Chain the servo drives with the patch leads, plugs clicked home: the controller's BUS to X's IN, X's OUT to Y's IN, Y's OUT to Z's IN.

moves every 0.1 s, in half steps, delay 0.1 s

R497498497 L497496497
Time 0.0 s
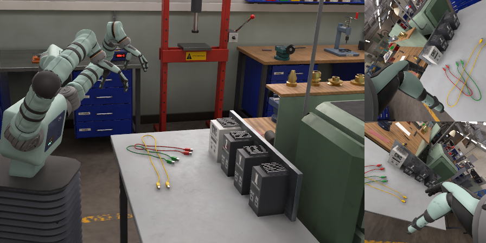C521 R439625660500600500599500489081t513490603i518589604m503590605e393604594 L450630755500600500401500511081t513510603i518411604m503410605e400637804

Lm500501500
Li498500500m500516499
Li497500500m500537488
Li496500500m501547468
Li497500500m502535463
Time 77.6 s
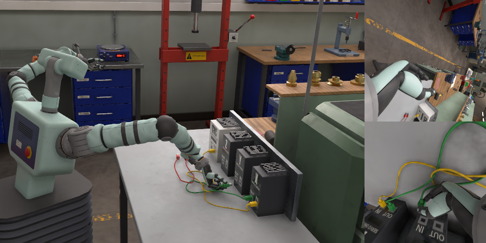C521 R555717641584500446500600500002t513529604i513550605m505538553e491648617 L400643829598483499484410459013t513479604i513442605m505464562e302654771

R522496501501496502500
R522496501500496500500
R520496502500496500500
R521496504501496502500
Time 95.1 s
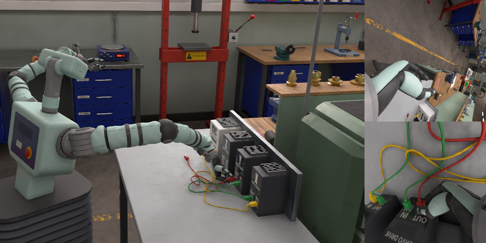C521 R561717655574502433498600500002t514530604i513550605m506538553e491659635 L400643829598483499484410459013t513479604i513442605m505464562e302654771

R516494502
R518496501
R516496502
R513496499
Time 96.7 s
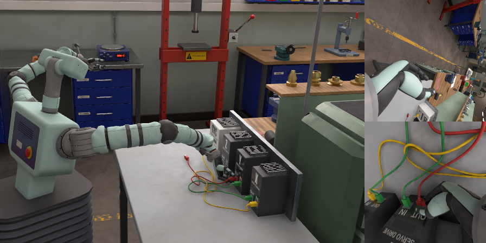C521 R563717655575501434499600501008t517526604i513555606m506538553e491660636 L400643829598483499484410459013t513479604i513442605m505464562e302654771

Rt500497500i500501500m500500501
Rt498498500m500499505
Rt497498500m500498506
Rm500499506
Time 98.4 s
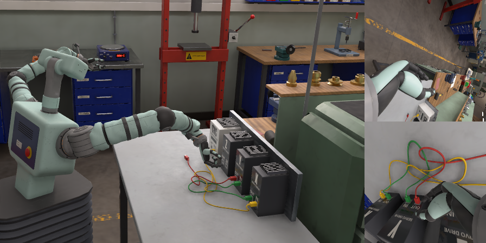C521 R547700665575501434499600501014t513521604i513557606m505537562e488644636 L400643829598483499484410459013t513479604i513442605m505464562e302654771

R497488497
hold
hold
hold
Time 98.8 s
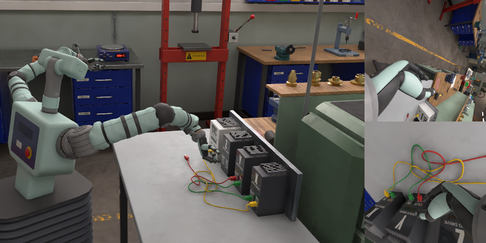C521 R546698665574501433499600501014t513521604i513557606m505537562e487643636 L400643829598483499484410459013t513479604i513442605m505464562e302654771

R498498496499498503500
R500500500497490508500
R502504506494480516500
R502508510489470524500
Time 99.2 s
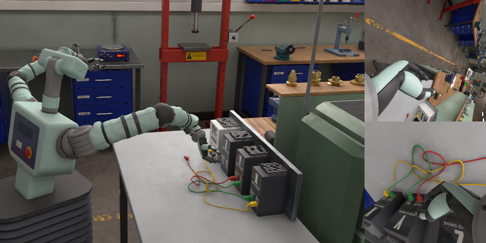C521 R546699666578503437494600498014t513521604i513557606m505537562e488643636 L400643829598483499484410459013t513479604i513442605m505464562e302654771

R502512514485460530500
R503514523483450536500
R502514530482438540500e508512477
R498512536480428541500e511516474
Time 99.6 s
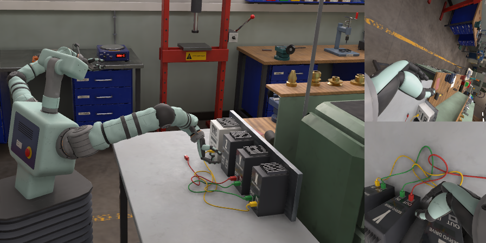C521 R548703673593522471471593477014t513521604i513557606m505537562e489643632 L400643829598483499484410459013t513479604i513442605m505464562e302654771

R495512544478418540500e506510473
R489508550478408535500e507512471
R482500555479400528500e507512465
R477492558481392521500e506510463
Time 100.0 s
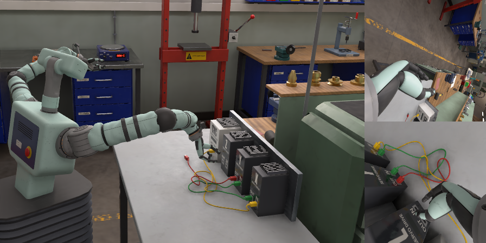C521 R546706684587545521472579446014t513521604i513557606m505537562e490645625 L400643829598483499484410459013t513479604i513442605m505464562e302654771

R469482559482388514500e503508462
R463474557484386503500e503508466
R459460552488386492500e501506461
R455452543490388482500e498504460
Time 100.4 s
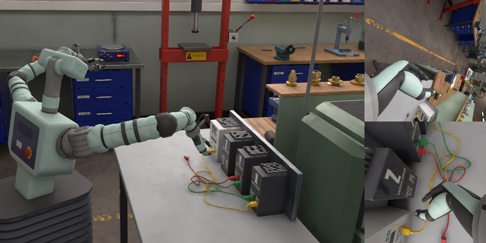C521 R537702700541557571523569431014t513520604i513557606m505537562e490646616 L400643829598483499484410459013t513479604i513442605m505464562e302654771

R454446535493392473500e501506462
R455442528494400466500e500508463
R458442518496408460500e499508466
R459442511498416455500e497506467
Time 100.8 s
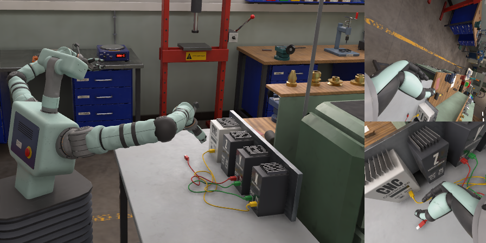C521 R526691708492560580579552469014t513520604i513557606m505537562e490647608 L400643829598483499484410459013t513479604i513442605m505464562e302654771

R465446504500426454500e496504469
R470450502501438456500e496504476
R475454498500448459500e497502482
R479462496500458463500
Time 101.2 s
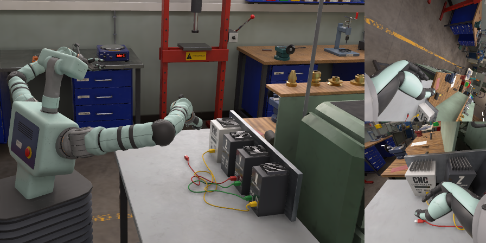C521 R518680709474568569596521517014t513520604i513557606m505537562e489647601 L400643829598483499484410459013t513479604i513442605m505464562e302654771

R485470495501468471500
R490480496502478480500
R494488496502488488500
R497494497500496496500
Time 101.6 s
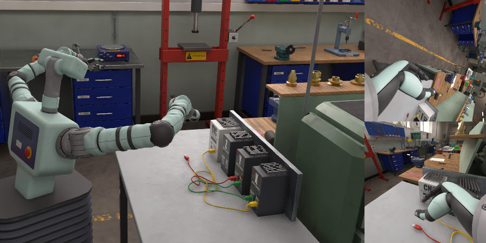C521 R515675708474573563593501537014t513520604i513557606m505537562e488647599 L400643829598483499484410459013t513479604i513442605m505464562e302654771

hold
hold
R499520498
R499548498
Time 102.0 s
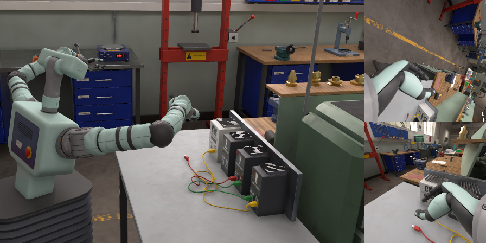C521 R515675708474573563592500538014t513520604i513557606m505537562e488647599 L400643829598483499484410459013t513479604i513442605m505464562e302654771

R499570498
R498584496
R498590496
R499590498
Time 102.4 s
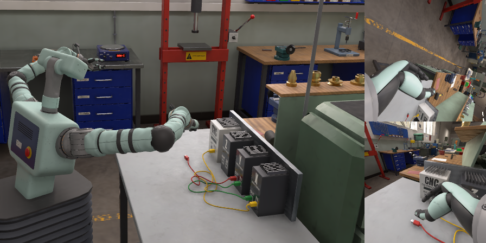C521 R515695708474573563592500538014t513520604i513557606m505537562e489654599 L400643829598483499484410459013t513479604i513442605m505464562e302654771

R497590499
R497584497
R498564496
R499540498
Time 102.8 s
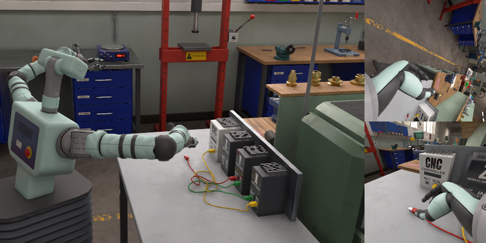C521 R515713708474573563592500538014t513520604i513557606m505537562e491663601 L400643829598483499484410459013t513479604i513442605m505464562e302654771

R499522498
R499510498502500499500
hold
R499498498
